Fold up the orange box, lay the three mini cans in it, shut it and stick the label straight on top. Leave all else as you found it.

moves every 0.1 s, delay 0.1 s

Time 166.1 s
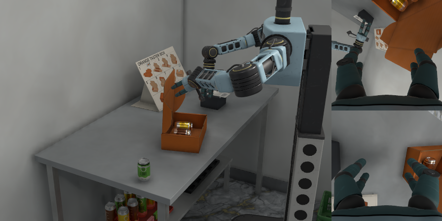C522 R553694772495597475481474405086t519449631i519551631m481551631r481449631e626627812 L524651692483539590409529471112t519566631i519434631m481434631r481566631e565608575

L476496497512471546500e503530504
L475504479501463544500e505530504
L477515461489457539500e508531504
L482525444477452533500e511531503
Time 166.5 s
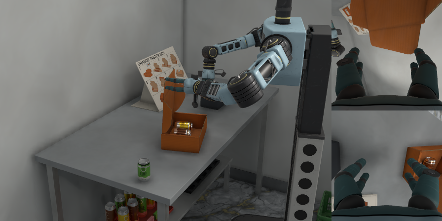C522 R552694773495597475481474405086t519449631i519551631m481551631r481449631e626627812 L514649690443509581418487444112t519566631i519434631m481434631r481566631e566617576

L491535431467450525500e514532503
L503540422458449515500e515532503
L516542419455450505500e517535506
L526537425461451495500e520542511
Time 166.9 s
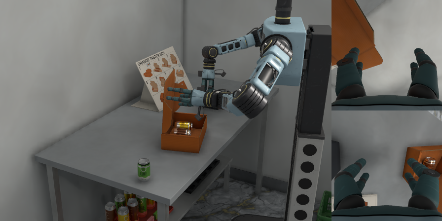C522 R553694772495597475481474405086t519449631i519551631m481551631r481449631e626627812 L511660667407510535466444425112t519566631i519434631m481434631r481566631e570626577

L526527444480454489500e522552520
L518513468505457490500e524559530
L505502486528461495500e525558536
L495496494540464501500e526553539
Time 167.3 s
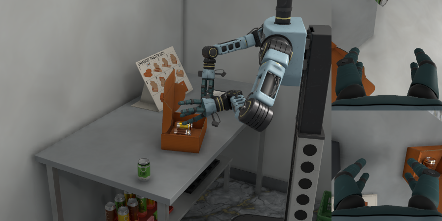C522 R553694772495597475481474405086t519449631i519551631m481551631r481449631e626627812 L518668649404523484496432427112t519566631i519434631m481434631r481566631e577641582

L491496494543467505500e527544538
L491498489540469506500e527536535
L494502485535471506500e525528531
L496504482529475505500e523522526
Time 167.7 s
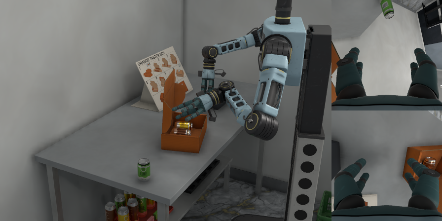C522 R552694773495597475481474405086t519449631i519551631m481551631r481449631e626627812 L515668647413532462530473409112t519566631i519434631m481434631r481566631e585657594

L499506483522479504500e519517521
L500505485516484503500e515512516
L501504490510489502500
L501502494505494501500
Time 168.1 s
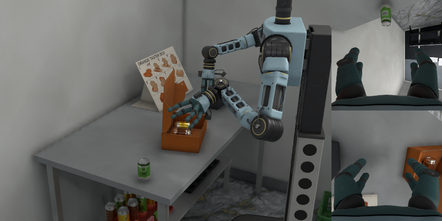C522 R553694773495597475481474405086t519449631i519551631m481551631r481449631e626627812 L514670641422540451552497415112t519566631i519434631m481434631r481566631e592663601

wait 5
L500499499
hold
hold
hold
L490522494t500490500i500510500m500510500r500490500
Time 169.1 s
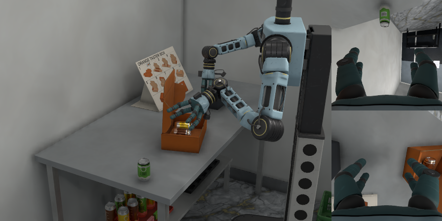C522 R553694773495597475481474405086t519449631i519551631m481551631r481449631e626627812 L514670640424541449555500417112t519566631i519434631m481434631r481566631e593664603

L478543490t500487500i500512500m500512500r500488500
L470561486t500488500i500511500
L467566485t500496500i500504499m500508499r500492499
L467568485t500497500i500503499m500503499r500497499
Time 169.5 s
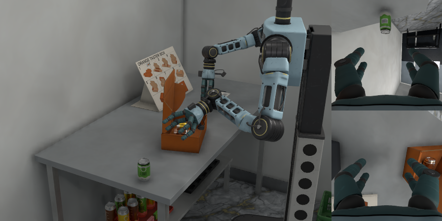C522 R553694773495597475481474405086t519449631i519551631m481551631r481449631e626627812 L507684637424540449556500417092t519553631i519445632m481445632r481555632e593664603

L469564485t500499500i500499500m500499500r500501500
L479546489t500491500i500511501m500510501r500490501
Lt500499500i500501500m500501500r500499500
L497508498t500493501i500512501m500512501r500488501
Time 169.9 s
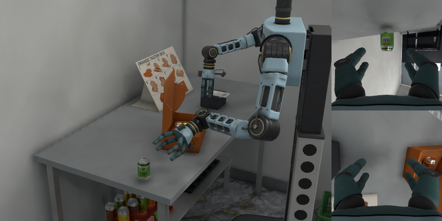C522 R552694773495597475481474405086t519449631i519551631m481551631r481449631e626627812 L498703633424540449556500417082t519548631i519450632m481450632r481549632e591665606

Lt500503500i500498499m500497499r500503499
Lm500497499
hold
L493503494
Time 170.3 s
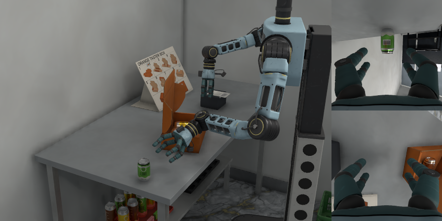C522 R553694773495597475481474405086t519449631i519551631m481551631r481449631e626627812 L497704633424541449555500417083t519550631i519451631m481451631r481549631e590665606

L481510484r500501500
L470516476
L466518474
L468516476
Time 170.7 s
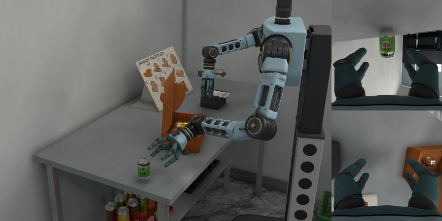C522 R553694773495597475481474405086t519449631i519551631m481551631r481449631e626627812 L491707628424540449555500417085t519550631i519449631m481449631r481551631e588664606

L473513480
L478511484
L482510487
L487507491
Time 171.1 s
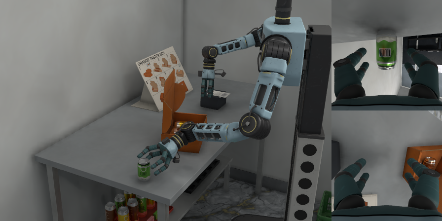C522 R552694773495597475481474405086t519449631i519551631m481551631r481449631e626627812 L481712621424540449555500417085t519550631i519449631m481449631r481551631e583663607

L493504494
hold
hold
hold
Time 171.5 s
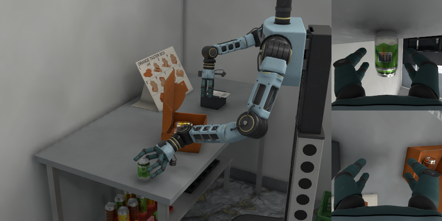C522 R552694773495597475481474405086t519449631i519551631m481551631r481449631e626627812 L479713620424541449555500417085t519550631i519449631m481449631r481551631e580663608

hold
Lt500496500i500506500m500506500r500495500
hold
Lt500496500m500506500r500495500
Lt500496500i500506500m500506500r500495500
Lt500496500i500506500m500506500r500495500
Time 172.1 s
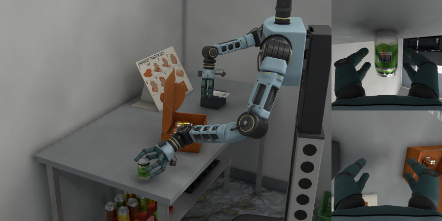C522 R552694773495597475481474405086t519449631i519551631m481551631r481449631e626627812 L479713620424541449555500417076t519547631i519454631m481454631r481547631e580663608

Lt500496500i500506500m500506500r500495500
Lt500495500i500505500m500505500r500495500
Lt500495500i500505500m500505500r500495500
Lt500495500i500505500m500505500r500495500
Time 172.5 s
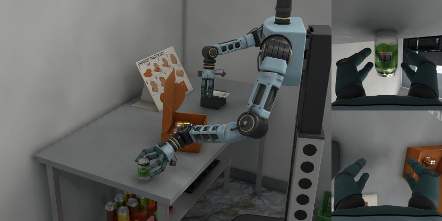C522 R552694773495597475481474405086t519449631i519551631m481551631r481449631e626627812 L479713620424541449555500417065t519542631i519460631m481461631r481542631e580663608

Lt500495500i500505500m500505500r500495500
Lt500495500i500505500m500505500r500495500
Lt500495500i500505500m500505500r500495500
Lt500495500i500505500m500505500r500495500
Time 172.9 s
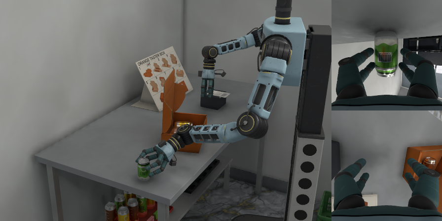C522 R552694773495597475481474405086t519449631i519551631m481551631r481449631e626627812 L479713620424541449555500417054t519536631i519466631m481466631r481536631e580663608

Lt500495500i500505500m500505500r500495500
Lt500495500i500505500m500505500r500495500
Lt500499500i500501500m500501500r500499500
Lt500496499i500507499m500507499r500494499
Lt500491498i500514497m500514497r500487497
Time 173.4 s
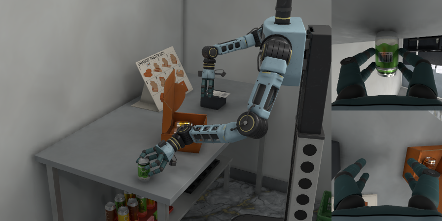C522 R552694773495597475481474405086t519449631i519551631m481551631r481449631e626627812 L479713620424541449555500417046t519531631i519469631m481469631r481532631e580663608

Lt500488497i500519495m500518495r500483496
hold
Lm500517496
Li500517496
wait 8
L501499500e495496497
Le491493494
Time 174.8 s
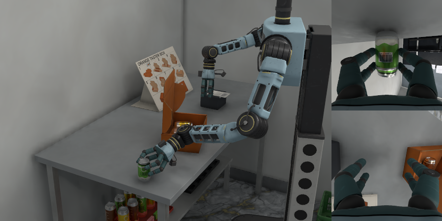C522 R552694773495597475481474405086t519449631i519551631m481551631r481449631e626627812 L479713619424541449555500417044t519530631i519470631m481471631r481530631e580663608

Le488491492
L500491499
L499479498
L502471500502499500500
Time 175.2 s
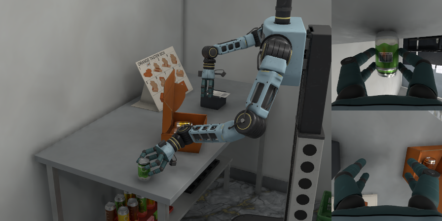C522 R552694773495597475481474405086t519449631i519551631m481551631r481449631e626627812 L479713620424541449555500417044t519530631i519470631m481471631r481530631e578661606

L506470504505498501500
L520475514512495502500
L538480528521491504500
L553481539530487505500
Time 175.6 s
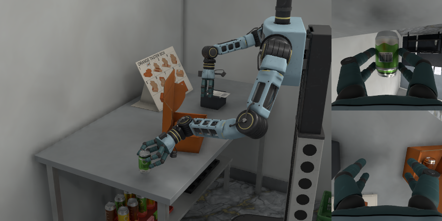C522 R552694772495597475481474405086t519449631i519551631m481551631r481449631e626627812 L481704621425543450557505418044t519530631i519470631m481471631r481530631e579659602

L563479544535483505500
L565476545538481505500
L564475547539479505500
L560476551540478505500
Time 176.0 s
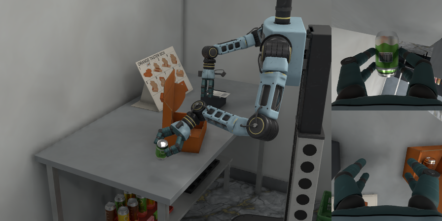C522 R553694773495597475481474405086t519449631i519551631m481551631r481449631e626627812 L499698635430556457568535436044t519530631i519470631m481471631r481530631e590663603

L556477556540476504500
L549480562542473503500e530516552
L541483568543471502500e526513561
L530490573543468502500e521509569
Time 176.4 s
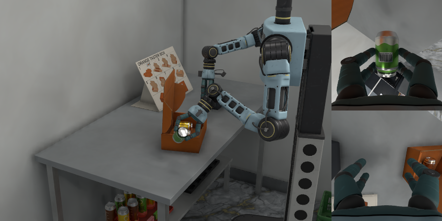C522 R553694773495597475481474405086t519449631i519551631m481551631r481449631e626627812 L518691654436570468577560478044t519530631i519470631m481471631r481530631e602669615

L518497575543466501500e516503573
L506507571540466500500e509498567
L497516564538467498500e495496550
L489528551535467497500e483497529
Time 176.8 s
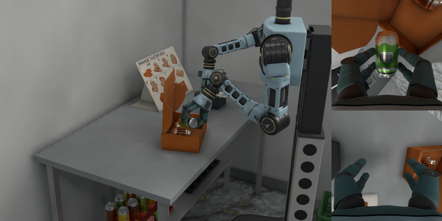C522 R553694773495597475481474405086t519449631i519551631m481551631r481449631e626627812 L525689678444581483573558537044t519530631i519470631m481471631r481530631e608671638

L483539536532467496500e479499514
L482548520527471496500e479500501
L484553507520478496500e486501496
L490550500512487497500
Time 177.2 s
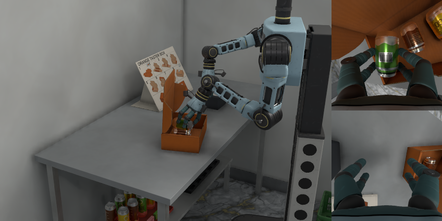C522 R552694773495597475481474405086t519449631i519551631m481551631r481449631e626627812 L520701693451587494552534578044t519530631i519470631m481471631r481530631e602670646

L494543498
L497532498
L499523498
L500514498
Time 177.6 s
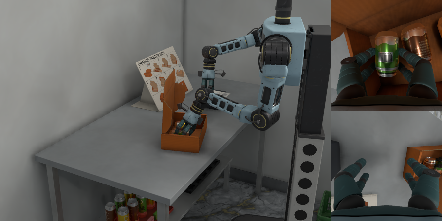C522 R553694773495597475481474405086t519449631i519551631m481551631r481449631e626627812 L517716694454589498543525587044t519530631i519470631m481471631r481530631e600670645

hold
hold
L500501497
hold
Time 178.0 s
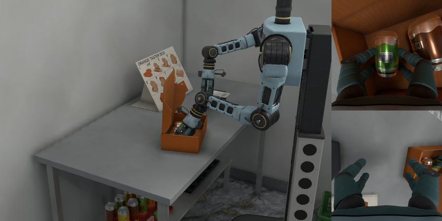C522 R552694773495597475481474405086t519449631i519551631m481551631r481449631e626627812 L517720694454589498543525587044t519530631i519470631m481471631r481530631e600670645

L501500498501500500500
hold
hold
hold
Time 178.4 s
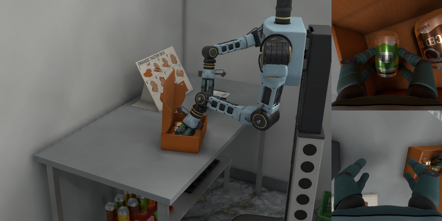C522 R553694773495597474481474405086t519449631i519551631m481551631r481449631e626627812 L517720694454589498543524587044t519530631i519470631m481471631r481530631e600670644

hold
hold
hold
hold
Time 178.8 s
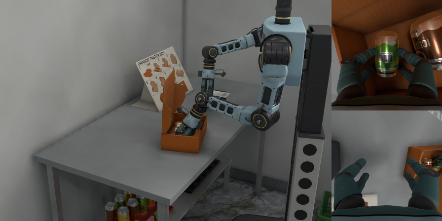C522 R553694773495597475481474405086t519449631i519551631m481551631r481449631e626627812 L517720694454589498543524587044t519530631i519470631m481471631r481530631e600670644

hold
hold
hold
Lt500490498m500516496
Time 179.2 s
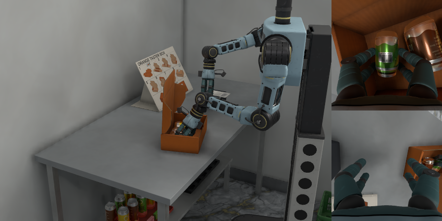C522 R553694773495597475481474405086t519449631i519551631m481551631r481449631e626627812 L517720694454589498543524587044t519530631i519470631m481471631r481530631e600670644

L501501499499500501500t500495500i500508499m500508499r500492499
L502502499497500501500t500501500i500499500m500499500r500501500
L503502499495500501500t500502500i500498500m500498500r500503500
L504499500493500501500t500504500i500496500m500496500r500505500
L507493501493500502500t500512500i500489500m500489500r500512500
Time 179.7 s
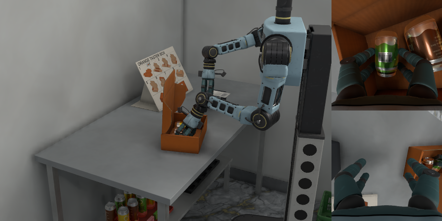C522 R553694773495597475481474405086t519449631i519551631m481551631r481449631e626627812 L517720694453588495543527586047t519531631i519468631m481468631r481531630e600670645

L510484503493500502500t500513500i500489500m500488500r500515501
L514471506495500502500t500512500i500493500m500492500r500515500e501499503
L515460507496500501500t500503500m500497500r500504500e495500499
L516450506t500499500r500499500e493500499
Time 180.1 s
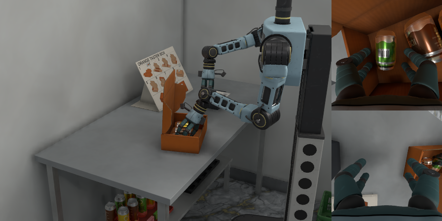C522 R552694773495597474481474405086t519449631i519551631m481551631r481449631e626627812 L521714695451587489542534584070t519545631i519458631m481458631r481545631e601670646

L516443504t500497500r500497500
L517437500e497498506
L517438497e493498506
L513454496r500499500e492499504
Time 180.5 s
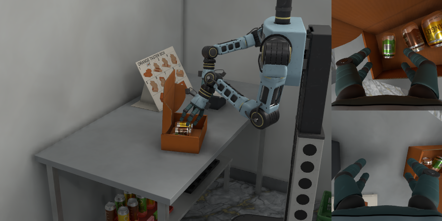C522 R552694773495597474481474405086t519449631i519551631m481551631r481449631e626627812 L526695697451586488542535583068t519542631i519458631m481458631r481543631e600670646

hold
hold
hold
hold
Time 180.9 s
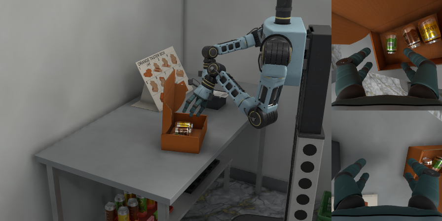C522 R553694773495597475481474405086t519449631i519551631m481551631r481449631e626627812 L528686696451586488542535583068t519542631i519458631m481458631r481543631e598670647

hold
L502478495502500509500t500495500i500505500m500505500r500495500
L503458492504500518500
L504442489506500525500t500495500i500505500r500495500e513502487
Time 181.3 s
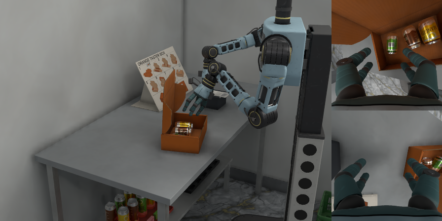C522 R552694773495597474481474405086t519449631i519551631m481551631r481449631e626627812 L528683696447584489541537584064t519540631i519460631m481460631r481541631e598670647

L505438487506500527500t500499500i500502500e512502487
L504437487506500527500t500495499i500508499m500508499r500492499
L504439488506500526500t500498500i500503500m500503500r500497500
L502456491504500519500t500493499i500510499m500510499r500490499
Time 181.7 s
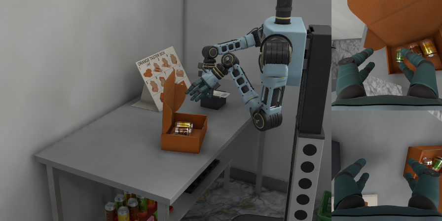C522 R553694773495597474481474405086t519449631i519551631m481551631r481449631e626627812 L529662692425566494529541586053t519535631i519466631m481465631r481535631e602671642

Lt500501500i500498500m500498500r500502500
hold
Lt500503501
Lm500498500
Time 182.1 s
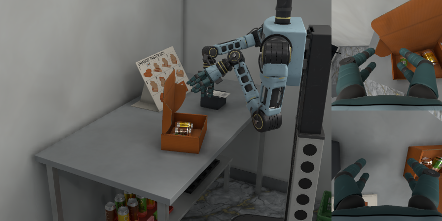C522 R552694773495597475481474405086t519449631i519551631m481551631r481449631e626627812 L529654691417556496524542587052t519535631i519466631m481466631r481534631e601671639

hold
L500498499500500501500
L496494502497504505500
L487484508492510512500
L478471516484517522500e476499489
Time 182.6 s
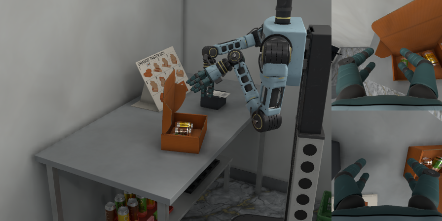C522 R553694773495597475481474405086t519449631i519551631m481551631r481449631e626627812 L528653691415553496524545586054t519535631i519465631m481465631r481535631e601671639

L470457525475524532500e466497485
L469443534465530543500e457494479
L472432543454533553500e446488473
L481425551443533563500e439481468
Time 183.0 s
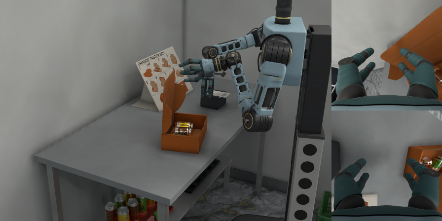C522 R553694773495597475481474405086t519449631i519551631m481551631r481449631e626627812 L518638700403520510522577560054t519535631i519465631m481465631r481535631e591670635

L493427557434530573500e434472464
L506436559427525581500e433462460
L516454555423520588500e434452456
L519476547422515594500e440443454
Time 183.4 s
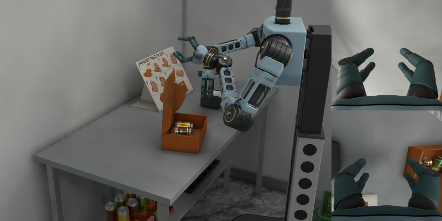C522 R552694773495597475481474405086t519449631i519551631m481551631r481449631e626627812 L516613720419466548457590491054t519535631i519465631m481465631r481536631e570663625

L515500532424511596500e448436453
L504519514427509596500e458432453
L489533493432509593500
L475538473437510586500e481434457
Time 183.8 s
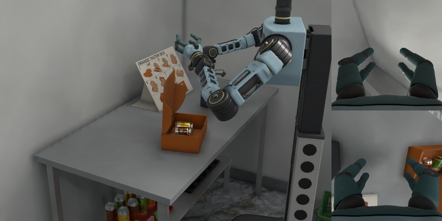C522 R552694773495597475481474405086t519449631i519551631m481551631r481449631e626627812 L521613732470469590409480463054t519535631i519465631m481465631r481536631e552643610

L465537455442510577500e490437461
L459530443448510566500e497442465
L459523437455509554500e503452470
L464515440463509541500e506463476
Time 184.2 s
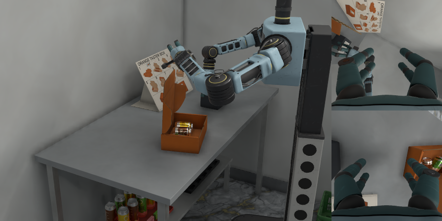C522 R552694773495597475481474405086t519449631i519551631m481551631r481449631e626627812 L510626719488517598461408511054t519535631i519465631m481465631r481536631e548623596

L472509448471507530500e506472483
L481504462480505520500
L489501477488503511500
hold
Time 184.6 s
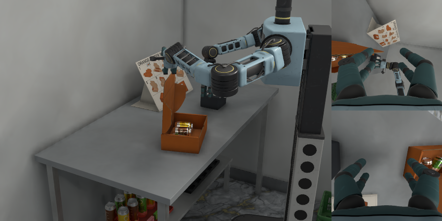C522 R552694772495597475481474405086t519449631i519551631m481551631r481449631e626627812 L501630702485543589495410543054t519535631i519465631m481465631r481536631e550612589

hold
hold
hold
R493496482506502512500t500505500i500495500m500495500r500504500 L503500500490502501500
